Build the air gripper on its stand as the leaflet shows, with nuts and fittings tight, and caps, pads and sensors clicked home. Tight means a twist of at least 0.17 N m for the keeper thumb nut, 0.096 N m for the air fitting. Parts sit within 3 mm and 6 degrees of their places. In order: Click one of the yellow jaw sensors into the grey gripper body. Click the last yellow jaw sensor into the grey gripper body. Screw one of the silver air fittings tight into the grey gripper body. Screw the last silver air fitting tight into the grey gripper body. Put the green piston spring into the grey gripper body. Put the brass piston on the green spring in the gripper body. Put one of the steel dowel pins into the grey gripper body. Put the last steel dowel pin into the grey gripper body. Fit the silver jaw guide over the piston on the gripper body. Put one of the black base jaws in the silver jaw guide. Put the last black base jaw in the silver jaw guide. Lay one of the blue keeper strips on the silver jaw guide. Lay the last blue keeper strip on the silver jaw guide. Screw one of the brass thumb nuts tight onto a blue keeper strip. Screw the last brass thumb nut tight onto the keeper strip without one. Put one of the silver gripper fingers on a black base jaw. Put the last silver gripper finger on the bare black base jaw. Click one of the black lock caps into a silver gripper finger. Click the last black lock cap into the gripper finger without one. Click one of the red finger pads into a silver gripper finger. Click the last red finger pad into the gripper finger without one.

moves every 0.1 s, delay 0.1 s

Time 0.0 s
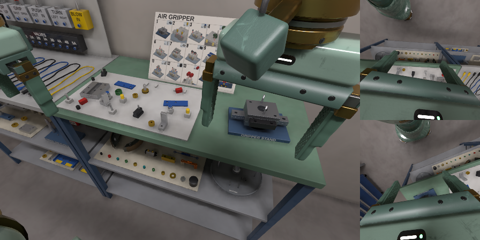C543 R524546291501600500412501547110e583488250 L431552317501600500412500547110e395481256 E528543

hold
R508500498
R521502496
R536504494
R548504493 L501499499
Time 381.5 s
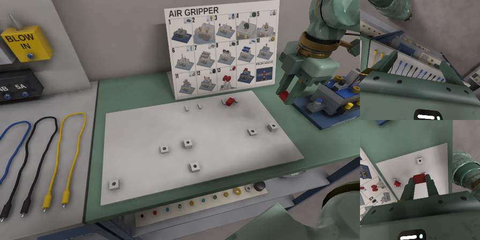C549 R576579342499600500521500402029e626529289 L389552223500600501412501452110e419479158 E471549

R549485519500497499500
R548486519500496499500e503500492
R548486519501496500500
R549486519501497500500
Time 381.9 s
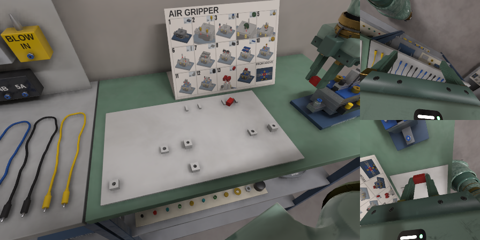C549 R597572350499600500527500404029e627527285 L389552223500600501412501452110e419479158 E471549

R549486519501497499500
R548486520500496499500
R548487520500496499500
R544492519501497498500
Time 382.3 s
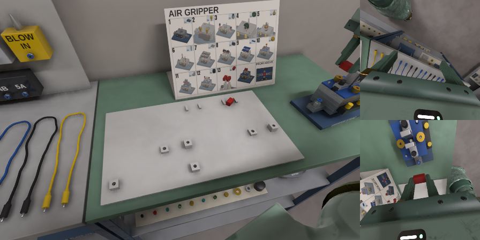C549 R618566358499600499531500405029e626528288 L389552223500600501412501452110e419479158 E471549

R538500516501498498500
R527509511
R512515506500499499500
R503514503
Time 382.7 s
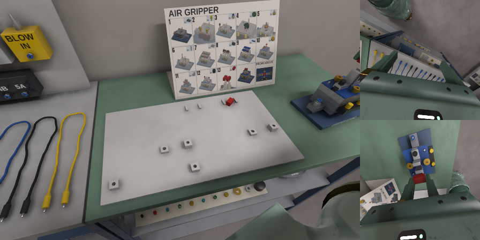C549 R629569363500600499533500406029e624531293 L389552223500600501412500452110e419479158 E471549

R500507501
hold
hold
R499500500
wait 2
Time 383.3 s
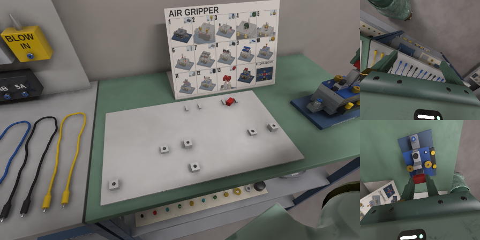C549 R629571363500600500534500406029e625531292 L389552223500600501412500452110e419479158 E471549

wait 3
R500504499
R500507499501501500500
R500507499
R501505500
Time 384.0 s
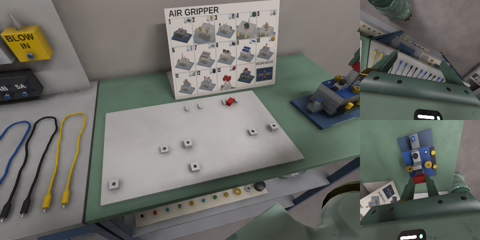C549 R629573363500600500533500406029e625531291 L389552223500600501412500452110e419479158 E471549

R500503500
hold
hold
hold
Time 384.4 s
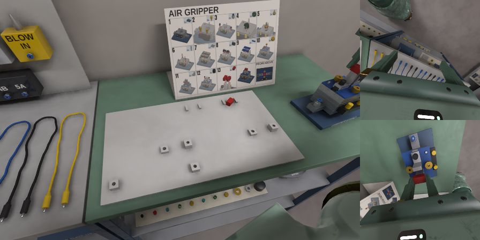C549 R629574363500600500533500406029e625531291 L389552223500600501412500452110e419479158 E471549

R501504500
R501508500
R500510499
R500509499
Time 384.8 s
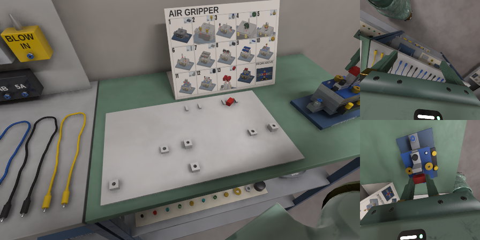C549 R630576363500600501533501406029e626530291 L389552223500600501412500452110e419479159 E471549

R500509500
hold
R500502501
R500497501
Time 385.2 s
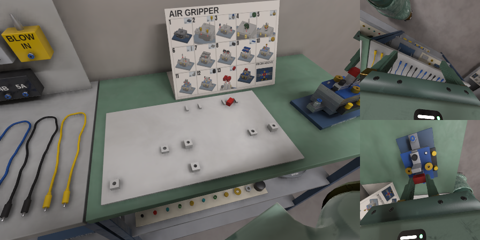C549 R630576363500600501533500406029e626531291 L389552223500600501412501452110e419479159 E471549

R500496500
hold
hold
hold
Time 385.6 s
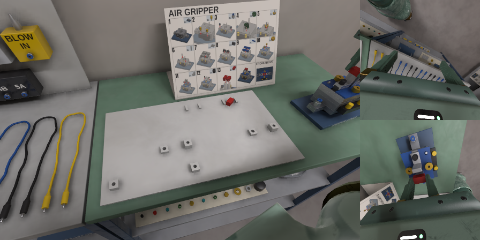C549 R630576363500600500533500406029e625530291 L389551223500600501412500452110e419479158 E471549

R500498500
R500500500500500500510
R500500500500500500509
hold
hold
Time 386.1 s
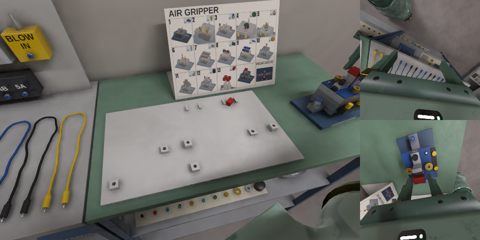C549 R630576363500600500533500406038e625531291 L389552223500600501412500452110e419479159 E471549

R500498499
R499488499e500503501
R495479499500502500500e498504506
R479484501500507500500e498501505
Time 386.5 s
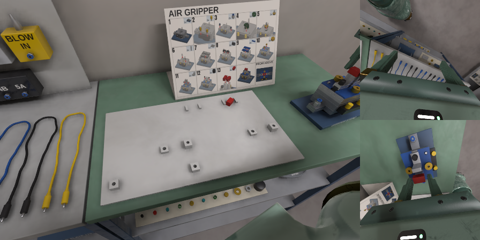C549 R629573363500600501533500406038e625532292 L389552223500600501412500452110e418480159 E471549

R462498503499513500500
R452507505499516501500
R449514504499517501500
R448516504499518501500
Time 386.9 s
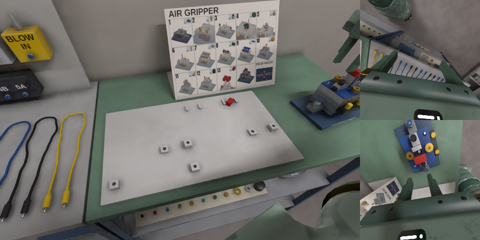C549 R613573365500600500514500401038e624532295 L389552223500600501412500452110e418479159 E471549

R448517504499518501500
R448517504500518500500
R448517504500517500500
R449516504499517501500
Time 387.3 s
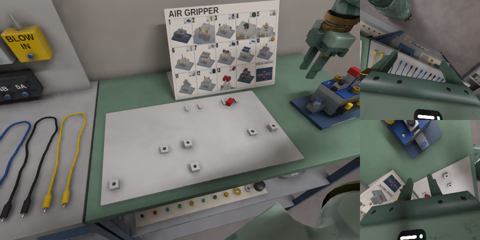C549 R591580366501600500487500401038e619537302 L389552223500600501412500452110e419479159 E471549

R449516504499518501500
R448516505500518501500
R449516504500518501500
R449516504500518500500
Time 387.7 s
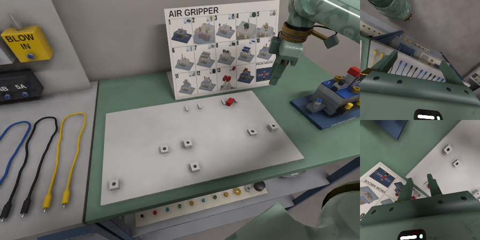C549 R569587368500600500462500407038e610545313 L389552223500600501412500452110e419479159 E471549

R450517504500517500500
R456520504500515501500
R467523503500511501500
R481524501500507500500
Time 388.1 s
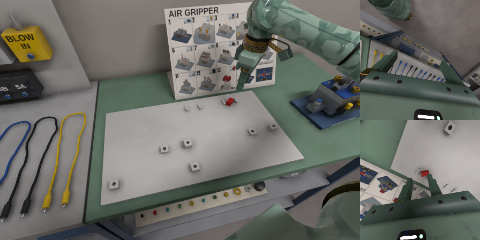C549 R549596370500600500441500419038e600551321 L389552223500600501412500452110e419479158 E471549

R493521500
R499513500
R500504500
hold
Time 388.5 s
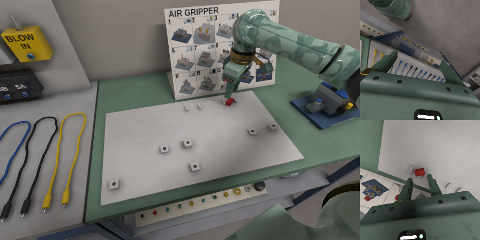C549 R545603370500600500438500422038e598554322 L389552223500600501412500452110e418479159 E471549

hold
hold
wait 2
R501509499
R502517498
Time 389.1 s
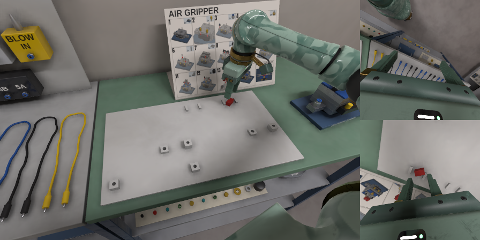C549 R545603370500600500438500421038e598554321 L389552223500600501412500452110e419479159 E471549

R501518499
R501515500
R500508499
R500503499
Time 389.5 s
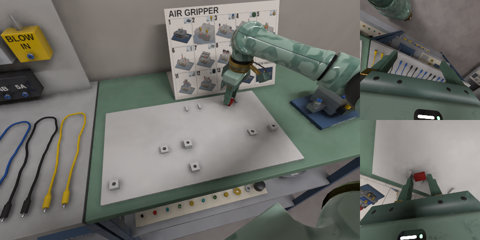C549 R546611370500600500438500421038e598557321 L389552223500600501412500452110e419479159 E471549

hold
R500499500500500500463
R500499500
hold
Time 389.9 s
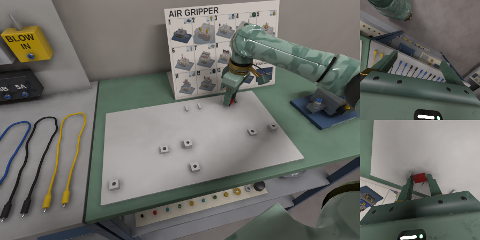C549 R546611370500600500438500421028e598557321 L389552223500600501412500452110e419479159 E471549

hold
R501498499
R508490499500498500500
R517480499500494500500
R531475498500490500500
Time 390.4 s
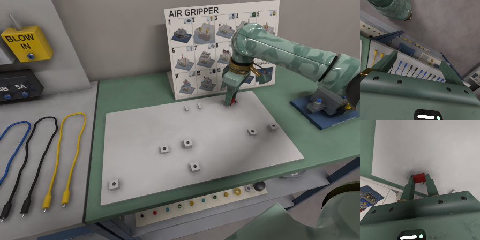C549 R548608370500600500440500420029e601554319 L389552223500600501412500452110e419479158 E471549

R544474497500486500500
R550474497500484500500
R551474497500483500500
R550473497500483500500
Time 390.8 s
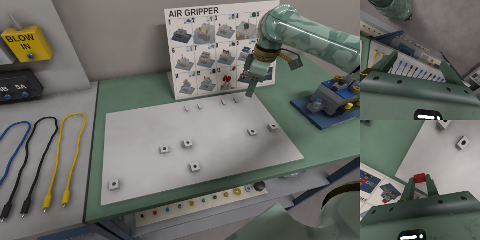C549 R566597369500600500458500409029e612545311 L389552223500600501412500452110e418479159 E471549

R550473497500484500500
R550474496500484499500
R551474497500483499500
R550474497500483500500
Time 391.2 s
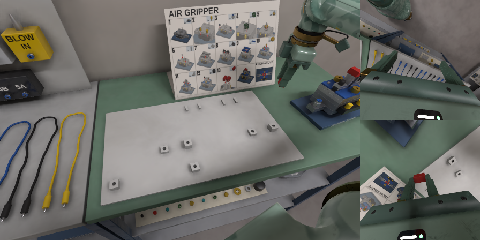C549 R588586367500600500482500402029e620537302 L389552223500600501412501452110e418479159 E471549

R550474497501484500500
R550474497501484499500
R551473497501483499500
R550474497500483499500
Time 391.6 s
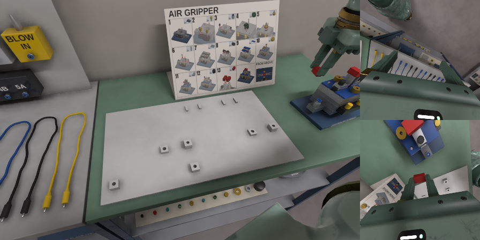C549 R610574366499600500507500400029e623532296 L389552223500600501412501452110e418479159 E471549

R550475497500484499500e499502503
R546483497501485499500e499504505
R540492498501486499500
R525505499500492499500
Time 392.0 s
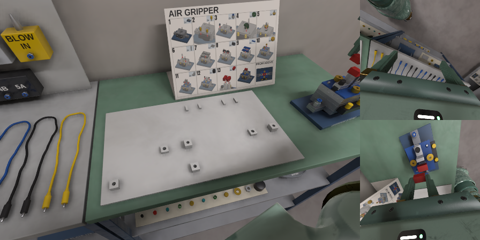C549 R630565365499600500530501405029e623532297 L389552223500600501412501452110e419479158 E471549

R510514500500497499500
R502511500
R500504500
hold
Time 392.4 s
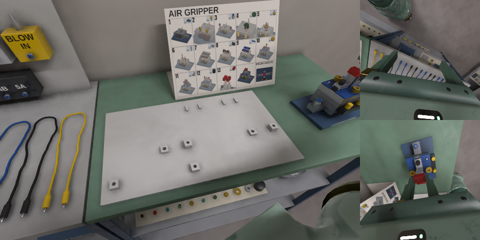C549 R635569365500600500535500406029e623532296 L389552223500600501412500452110e419479158 E471549

hold
hold
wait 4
R500505500
R501509500500499499500
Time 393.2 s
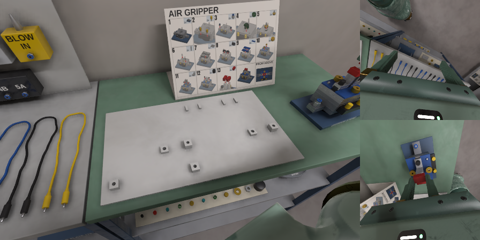C549 R635570365500600500535500406029e623532296 L389552223500600501412500452110e419479159 E471549

R501509500
R501506500500500500500
R500503500
hold
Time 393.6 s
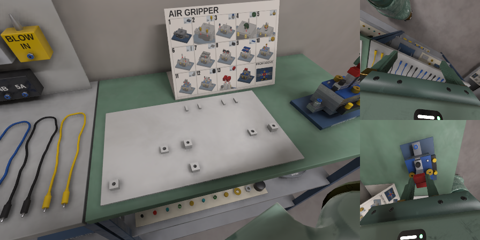C549 R635573365500600500535500406029e623532295 L389552223500600501412500452110e419479159 E471549

hold
hold
R500504500
R500508500
R500510500
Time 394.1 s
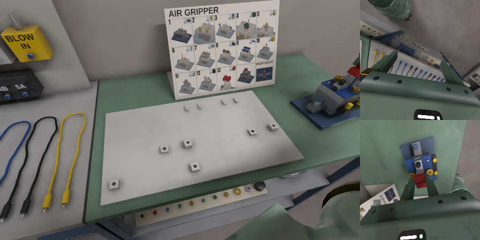C549 R635574365500600500535500406029e624532295 L389552223500600501412500452110e419479159 E471549

R500509499
R501509500
R501507501
R500502501
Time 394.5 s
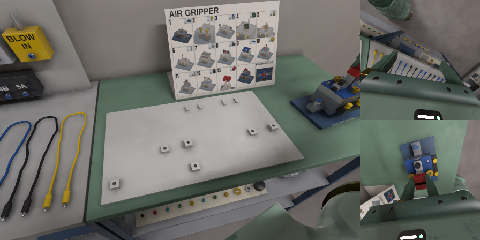C549 R635575365500600501535501406029e624532295 L389552223500600501412501452110e419479159 E471549

R500497501
R500496500
hold
hold
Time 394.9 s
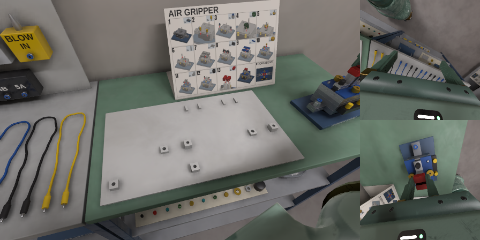C549 R635575365500600500535500407029e623532294 L389552223500600501412500452110e419479158 E471549

hold
R500498500
R500500500500500500510
R500500500500500500509
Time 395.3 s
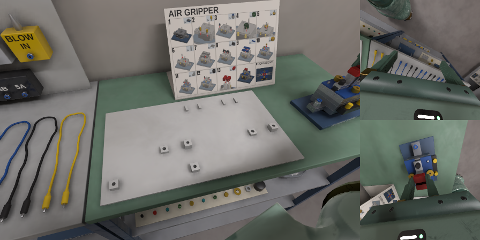C549 R635575365500600500535500406039e623532295 L389552223500600501412500452110e419479158 E471549

R500499500
R500491500
R500482498
R503475492
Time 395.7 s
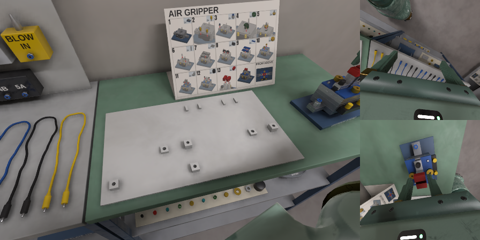C549 R635571365500600500535500406038e623532295 L389552223500600501412500452110e419479158 E471549

R507475485500500499533
R512483473
R515493463e514485460
R518498458e514489458
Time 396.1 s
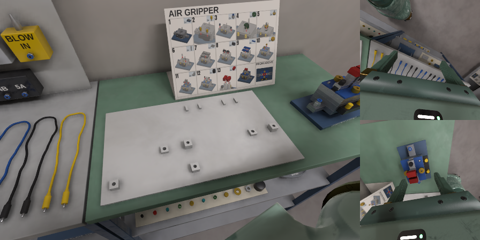C549 R640564354501600500535500406071e627527285 L389552223500600501412500452110e419479158 E471549

R517499460500500501500
R513500468
R509500477
R505500488
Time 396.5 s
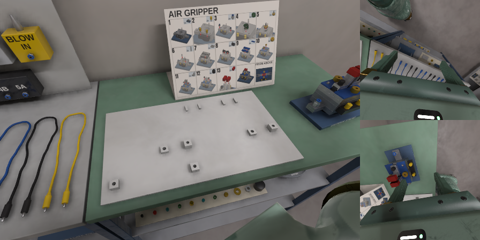C549 R645564341500600500535500406071e630525272 L389552223500600501412500452110e418479159 E471549

hold
hold
hold
hold
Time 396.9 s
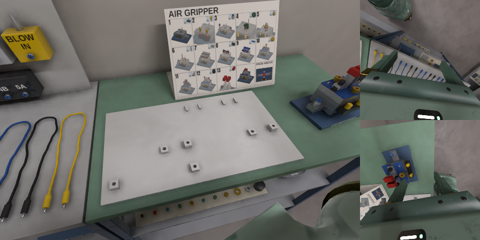C549 R646564340500600500535500406071e631525271 L389552223500600501412500452110e418479159 E471549

hold
hold
hold
hold
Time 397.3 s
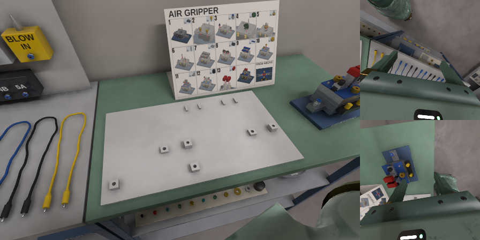C549 R646564340500600500535500406071e631525271 L389552223500600501412500452110e418479159 E471549

hold
hold
hold
hold
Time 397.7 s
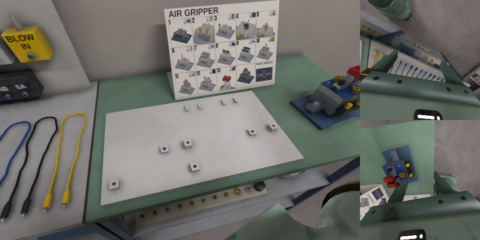C549 R646564340500600500535500406071e631525271 L389552223500600501412500452110e418479159 E471549

done
